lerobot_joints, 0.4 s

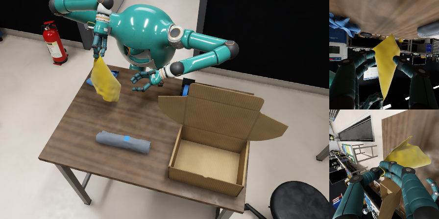R joints 161 55 -78 97 -89 97 75, 521 -45 373, 70 -1 -71, -71 -1 -70, 0, tips 0 -6 143, 12 -2 142, -12 3 144. L joints 98 100 -62 133 -48 19 57, 468 94 162, 34 -86 -37, 93 37 -1, 39, tips 0 29 146, 12 -28 147, -12 -27 147. Torso joints 351. Base. Camera 1321 470 1184, -58 -15 -80, -25 97 1
{"right_j1.pos": 161.0, "right_j2.pos": 55.3, "right_j3.pos": -77.7, "right_j4.pos": 97.4, "right_j5.pos": -89.2, "right_j6.pos": 96.6, "right_j7.pos": 75.1, "right_grip.pos": 0, "right_thumb_x.pos": 0.0, "right_thumb_y.pos": -5.9, "right_thumb_z.pos": 143.4, "right_index_x.pos": 11.5, "right_index_y.pos": -1.8, "right_index_z.pos": 142.2, "right_middle_x.pos": -11.5, "right_middle_y.pos": 3.1, "right_middle_z.pos": 143.8, "left_j1.pos": 97.5, "left_j2.pos": 100.1, "left_j3.pos": -62.1, "left_j4.pos": 132.8, "left_j5.pos": -48.1, "left_j6.pos": 18.8, "left_j7.pos": 57.0, "left_grip.pos": 31, "left_thumb_x.pos": 0.0, "left_thumb_y.pos": 28.6, "left_thumb_z.pos": 145.8, "left_index_x.pos": 11.5, "left_index_y.pos": -27.6, "left_index_z.pos": 146.7, "left_middle_x.pos": -11.5, "left_middle_y.pos": -27.2, "left_middle_z.pos": 146.7, "t1.pos": 350.6, "forward.pos": 0.0, "left.pos": 0.0, "turn_left.pos": 0.0}

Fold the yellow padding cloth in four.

{"right_j1.pos": 161.0, "right_j2.pos": 55.3, "right_j3.pos": -77.7, "right_j4.pos": 97.3, "right_j5.pos": -89.2, "right_j6.pos": 96.6, "right_j7.pos": 75.1, "right_grip.pos": 0, "right_thumb_x.pos": 0.0, "right_thumb_y.pos": 13.6, "right_thumb_z.pos": 131.0, "right_index_x.pos": 11.5, "right_index_y.pos": -11.1, "right_index_z.pos": 137.6, "right_middle_x.pos": -11.5, "right_middle_y.pos": -10.9, "right_middle_z.pos": 136.7, "left_j1.pos": 110.1, "left_j2.pos": 95.6, "left_j3.pos": -73.9, "left_j4.pos": 138.8, "left_j5.pos": -95.8, "left_j6.pos": 13.8, "left_j7.pos": 107.6, "left_grip.pos": 31, "left_thumb_x.pos": 0.0, "left_thumb_y.pos": 28.0, "left_thumb_z.pos": 145.7, "left_index_x.pos": 11.5, "left_index_y.pos": -27.1, "left_index_z.pos": 146.6, "left_middle_x.pos": -11.5, "left_middle_y.pos": -27.7, "left_middle_z.pos": 146.7, "t1.pos": 350.6, "forward.pos": 0.0, "left.pos": 0.0, "turn_left.pos": 0.0}
